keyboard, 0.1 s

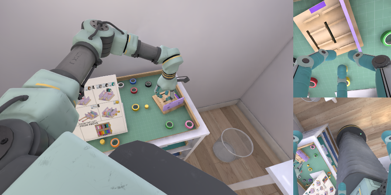R 440 142 30, 0 100 0, -58 0 -82, 142, tips 0 -82 147, 71 41 147, -71 41 147. L 96 576 464, 0 100 2, 55 2 -84, 24, tips 0 20 147, 18 -10 147, -17 -10 146. Base. Head 29 52. Camera 685, 0 79 62, 100 0 0

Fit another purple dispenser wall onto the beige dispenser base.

L> a23 w6 q3
